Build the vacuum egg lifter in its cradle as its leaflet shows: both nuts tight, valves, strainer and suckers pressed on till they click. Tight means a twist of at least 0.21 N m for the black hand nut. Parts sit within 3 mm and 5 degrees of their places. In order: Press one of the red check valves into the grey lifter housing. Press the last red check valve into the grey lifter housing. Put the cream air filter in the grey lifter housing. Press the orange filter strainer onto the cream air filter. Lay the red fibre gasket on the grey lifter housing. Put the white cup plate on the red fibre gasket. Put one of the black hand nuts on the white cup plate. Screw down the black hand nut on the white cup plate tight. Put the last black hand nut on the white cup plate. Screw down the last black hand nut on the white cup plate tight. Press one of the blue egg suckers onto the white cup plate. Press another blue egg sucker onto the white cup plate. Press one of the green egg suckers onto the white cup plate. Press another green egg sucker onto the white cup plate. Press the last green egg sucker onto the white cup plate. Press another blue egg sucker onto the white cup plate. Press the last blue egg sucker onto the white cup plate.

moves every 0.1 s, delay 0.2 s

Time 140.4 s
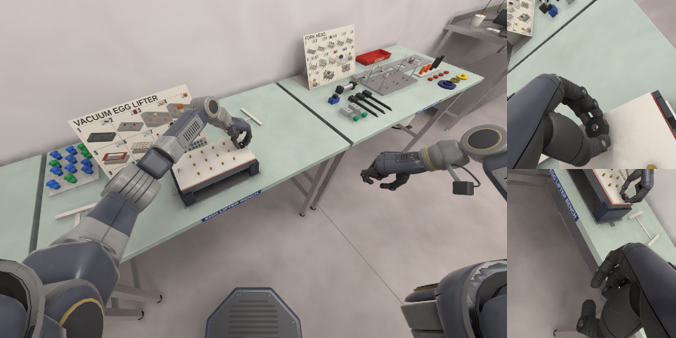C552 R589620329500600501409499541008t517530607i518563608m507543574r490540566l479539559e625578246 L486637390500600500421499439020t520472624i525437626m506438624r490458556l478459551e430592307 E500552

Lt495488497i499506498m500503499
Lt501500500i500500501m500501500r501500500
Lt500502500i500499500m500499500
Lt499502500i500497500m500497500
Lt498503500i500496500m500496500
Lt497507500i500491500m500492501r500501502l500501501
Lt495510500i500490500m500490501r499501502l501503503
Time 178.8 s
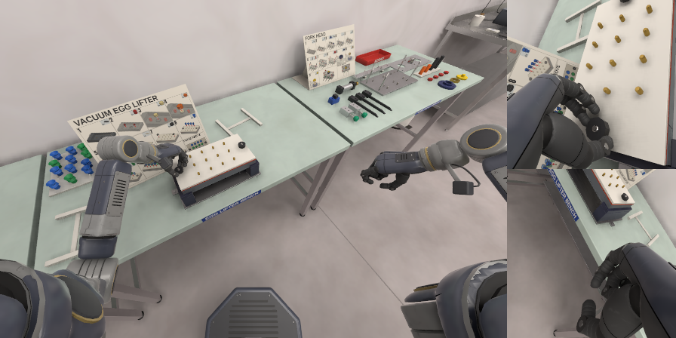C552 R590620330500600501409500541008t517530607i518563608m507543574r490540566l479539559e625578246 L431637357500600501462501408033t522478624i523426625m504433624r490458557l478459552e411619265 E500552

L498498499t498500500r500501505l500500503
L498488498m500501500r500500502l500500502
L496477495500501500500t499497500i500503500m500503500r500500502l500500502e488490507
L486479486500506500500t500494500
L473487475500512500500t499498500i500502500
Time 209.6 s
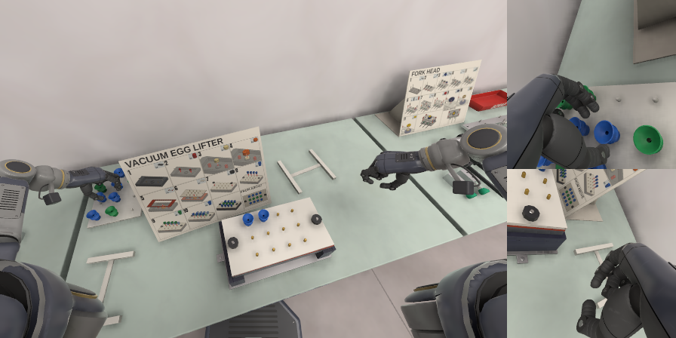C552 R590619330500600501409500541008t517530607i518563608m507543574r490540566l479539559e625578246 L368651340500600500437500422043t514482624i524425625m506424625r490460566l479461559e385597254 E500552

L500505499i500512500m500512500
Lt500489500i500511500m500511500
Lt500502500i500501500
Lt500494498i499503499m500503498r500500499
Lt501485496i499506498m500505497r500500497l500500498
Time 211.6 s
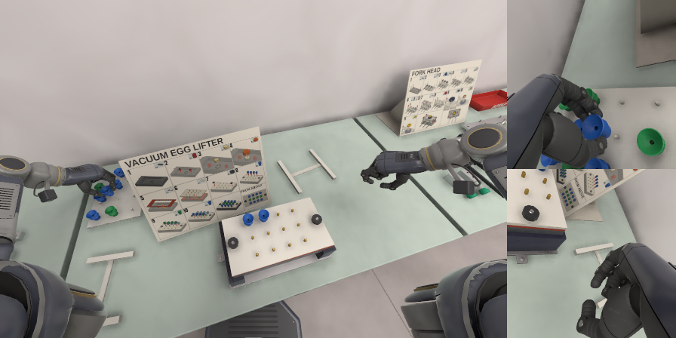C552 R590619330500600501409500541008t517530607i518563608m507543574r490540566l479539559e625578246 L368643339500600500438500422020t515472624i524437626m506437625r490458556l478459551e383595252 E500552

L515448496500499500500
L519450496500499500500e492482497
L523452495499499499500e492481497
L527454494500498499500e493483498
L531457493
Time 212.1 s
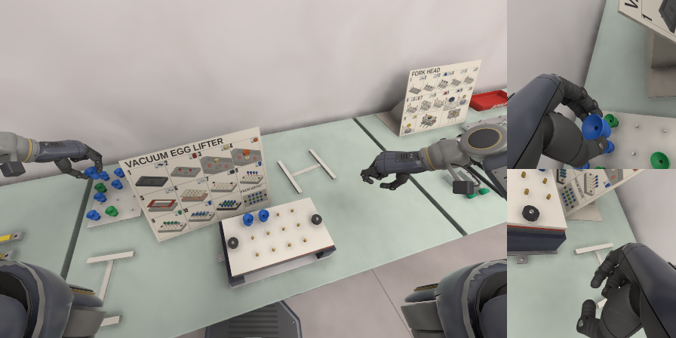C552 R590619330500600501409500541008t517530607i518563608m507543574r490540566l479539559e625578246 L375615338499600501440500420020t515472624i524437626m506437625r490458556l478459551e378586249 E500552

L536461493500499500500
L541466492
L545471491500499499500e497488503
L547476491500498499500e498489505
L549482490e499491507
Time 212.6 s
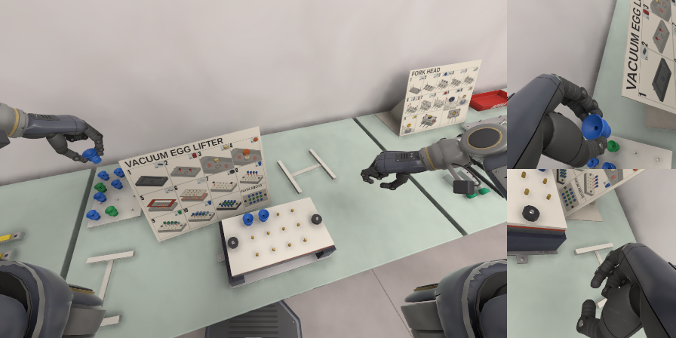C552 R590619330500600501409500541008t517530607i518563608m507543574r490540566l479539559e625578246 L393592335499600501442500419020t515472624i524437626m506437625r490458556l478459551e376578249 E500552

L551487490500499500500e499492509
L551492490500498499500e500492512
L552496490e501493515
L552500490500499499500e502493518
L552504490500499500500e503492522
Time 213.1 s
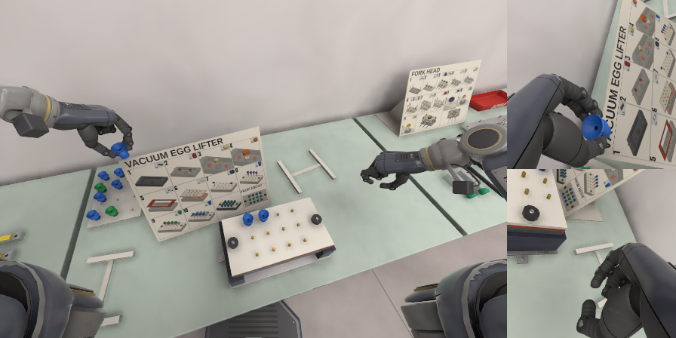C552 R590619330500600501409500541008t517530607i518563608m507543574r490540566l479539559e625578246 L420583331499600501445500417020t515472624i524437626m506437625r490458556l478459551e375573252 E500552

L552507490500498500500e505492527
L552510490e507492530
L551512490500499499500e509491532
L550515490500499499500e512491535
L549517490500498500500
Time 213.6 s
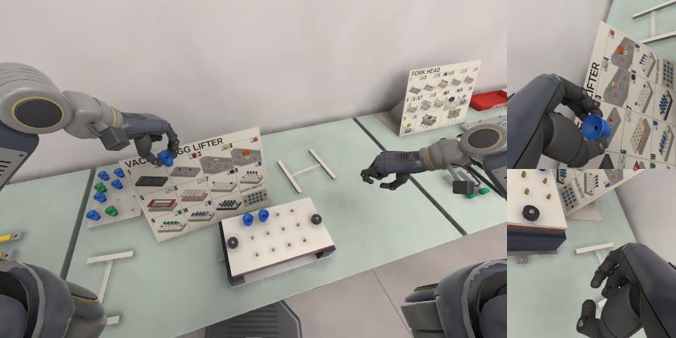C552 R590619330500600501409500541008t517530607i518563608m507543574r490540566l479539559e625578246 L452587326499600500447500415020t515472624i524437626m506438625r490458556l478459551e378567269 E500552

L548519490
L547521490500499499500
L547523490500498499500
L546525490i498511496m500508497e539501542
L545527491501499500500e541505538
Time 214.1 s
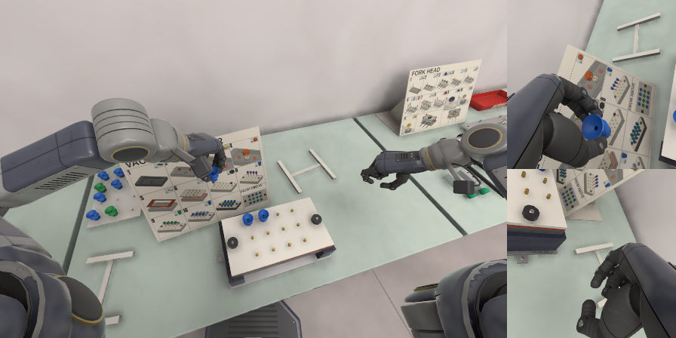C552 R590619330500600501409500541008t517530607i518563608m507543574r490540566l479539559e625578246 L476596322499600500449499414020t515472624i524437626m506438625r490458556l478459551e387565287 E500552

L543528491501498499500e545508533
L542530491
L540532492500499500500
L538534492500499500500
L535534492e540518511
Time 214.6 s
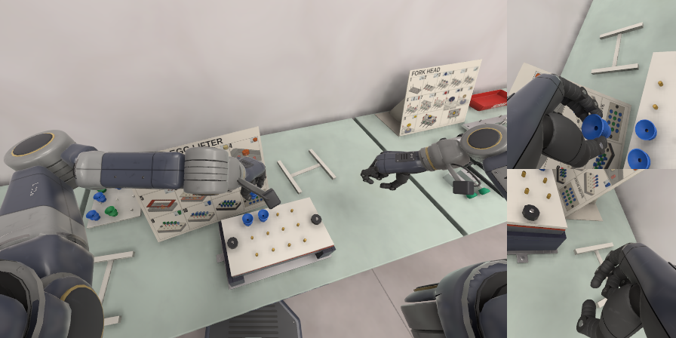C552 R589619330500600501409500541008t517530607i518563608m507543574r490540566l479539559e625578246 L501611317500600500451500413020t515472624i524437625m506437625r490458556l478459551e410568307 E500552

L530533493e534517506
L520524495e522512503
L508511497e509505501
Le501501500
hold
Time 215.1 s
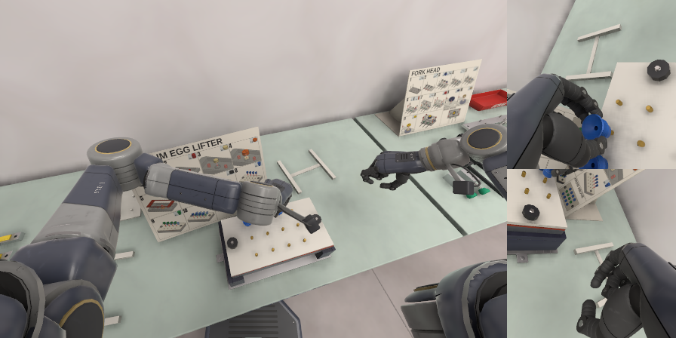C552 R589619330500600501409499541008t517530607i518563608m507543574r490540566l479539559e624578246 L519629314499600500452500412020t515472624i524437625m506437625r490458556l478459551e430577313 E500552

hold
hold
hold
L499498499
hold
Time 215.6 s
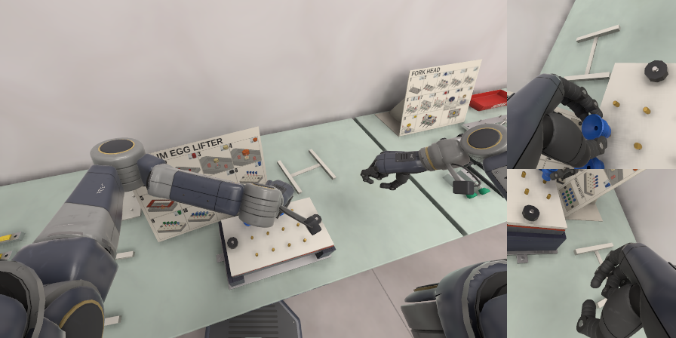C552 R589619330500600501409500541008t517530607i518563608m507543574r490540566l479539559e625578246 L519629314500600500452500412020t515472624i524437625m506437625r490458556l478459551e430577313 E500552

hold
hold
L497500500
L496501500
L497503499
L498506499
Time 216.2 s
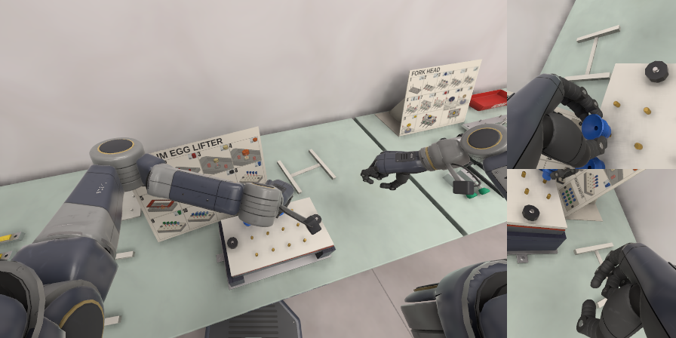C552 R589619330500600501409499541008t517530607i518563608m507543574r490540566l479539559e624578246 L519629315500600500452500412020t515472624i524437625m506437625r490458556l478459551e430577313 E500552

L498508499
L499508499
L499508499
L499508499
hold
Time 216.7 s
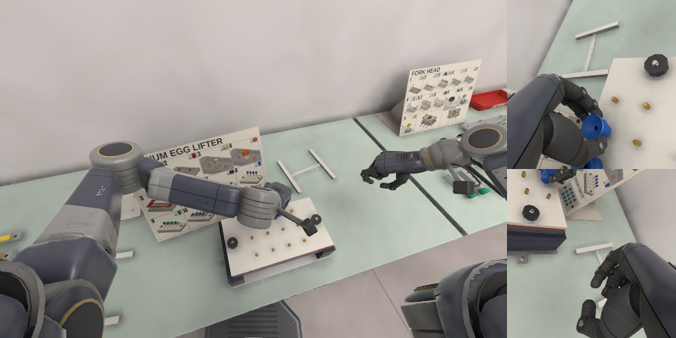C552 R589619330500600501409499541008t517530607i518563608m507543574r490540566l479539559e624578246 L518633315500600500452500412020t515472624i524437625m506437625r490458556l478459551e429579312 E500552

hold
hold
L499501499
L499498499
hold
hold
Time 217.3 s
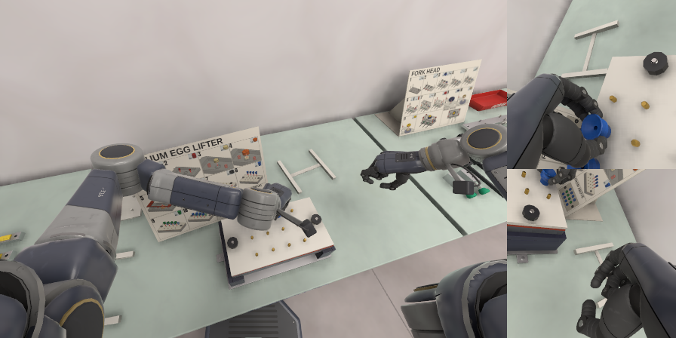C552 R589619330500600501409499541008t517530607i518563608m507543574r490540566l479539559e625578246 L518634315500600500452500412020t515472624i524437625m506437625r490458556l478459551e429580312 E500552

Lt503484496i498509497m500506498
Lt501495499i499503499m500502499
Lt500501500i500499500m500499500
Lt500502500i500498500m500498500
Lt500503500i500497500m500497500
Lt500504500i500496500m500496500
Lt500508500i500491500m500491500r500500503l500501501
Lt500505500i500493500r500501504l501502505
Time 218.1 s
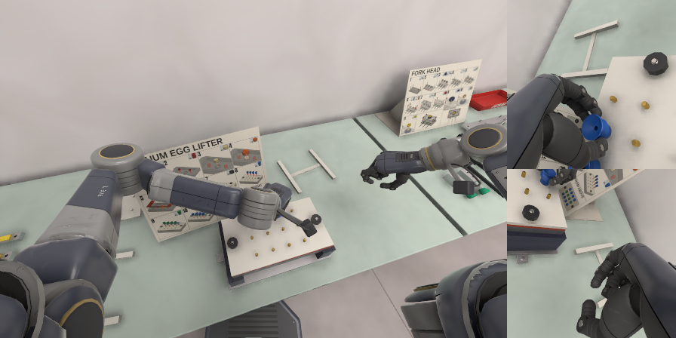C552 R589619330500600501409499541008t517530607i518563608m507543574r490540566l479539559e625578246 L518634315500600500452500412026t515475624i524434625m506434626r490458556l478459551e429580312 E500552

Lr500502507l500501504
Lr500500504l500501503
L498497499r500499503l500500502
L497486499r500500502
L494474499t500501500i499498500m500498500r500500502l501500502e496486503
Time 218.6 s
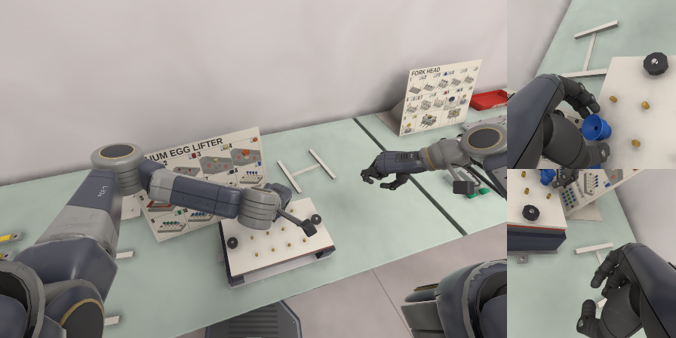C552 R589619330500600501409499541008t517530607i518563608m507543574r490540566l479539559e624578246 L518633315500600500452500412040t515481624i524426626m506426626r490459563l478460556e429580312 E500552

L481468499e482481500
L466467500500501500500r500501501l501500502e465481493
L457468501r500501501e454482486
L455470501500501500500e451484480
L454472501500502500500e451484473
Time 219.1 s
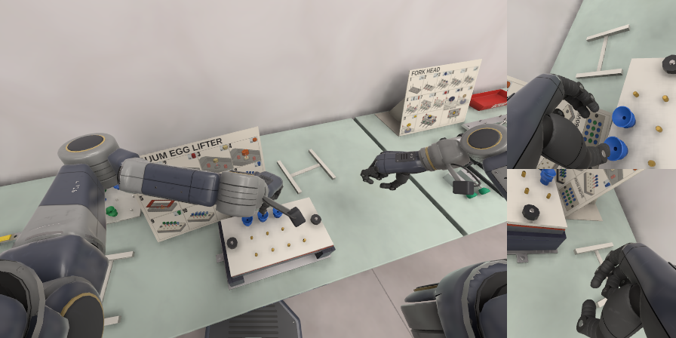C552 R589619330500600501409499541008t517530607i518563608m507543574r490540566l479539559e624578246 L508619315500600500451500413043t515482624i523424626m506424626r490459565l479461559e420573311 E500552

L454473501
L453475501500502500500
L452477501
L451478501499501501500e459495449
L451480502499502501500e464496445
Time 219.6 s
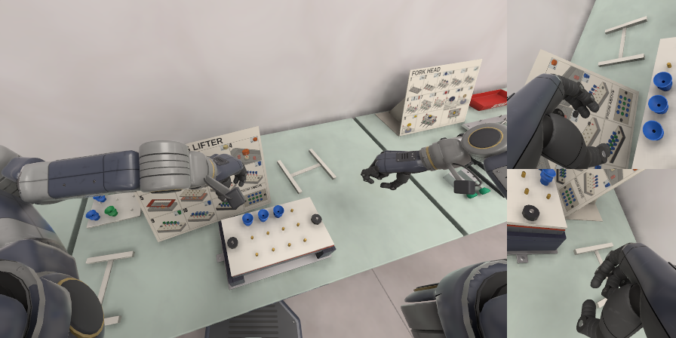C552 R590619330500600501409499541008t517530607i518563608m507543574r490540566l479539559e625578246 L480603316500600501449501414043t515482624i523424626m506424626r490459566l479461559e388565289 E500552

L450482502500502500500
L449484502
L449486502500501500500
L448488502500502500500
L447491501500502501500e496511457
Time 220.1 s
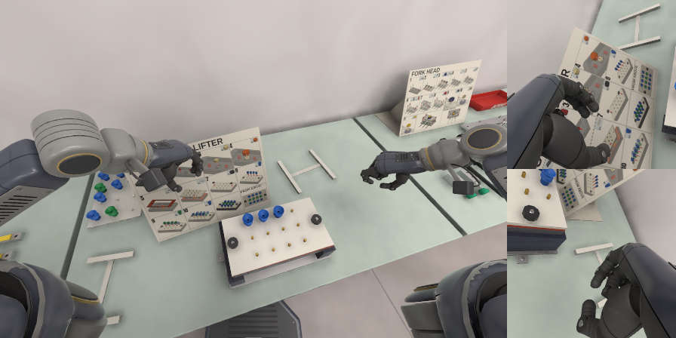C552 R590619330500600501409499541008t517530607i518563608m507543574r490540566l479539559e625578246 L456594317500600501447501415043t515482624i523424626m506424626r490459566l479461559e376567264 E500552

L447493501500502501500e499509463
L447496502e502510470
L447500502500502500500e503510474
L448504502
L448507502500502501500
